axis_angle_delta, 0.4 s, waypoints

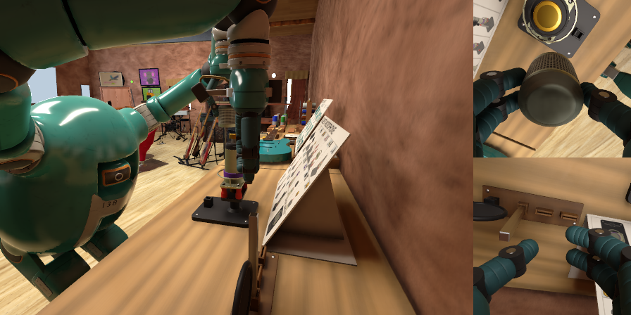R 595 -226 219, -1 4 -100, -21 98 4, 24, tips 0 -21 146, 12 20 147, -12 20 147. L 479 65 290, -1 0 -100, -89 -46 1, 43, tips 0 31 145, 12 -30 146, -12 -30 147. Base. Camera 657 -566 328, -22 94 -26, 97 23 -1

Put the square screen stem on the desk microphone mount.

right position: 1.8 -5.4 -1.6; rotation: 0.01 0.01 -1.00 13.6; gripper: 2.4; thumb: 0.0 -0.1 0.1; index: 0.0 0.0 0.0; middle: 0.0 0.0 0.0
left position: 3.1 -5.1 0.0; rotation: -0.13 -0.70 0.71 0.7; gripper: 2.9; thumb: 0.0 -0.9 -0.2; index: 0.0 0.6 -0.1; middle: 0.0 0.7 -0.1
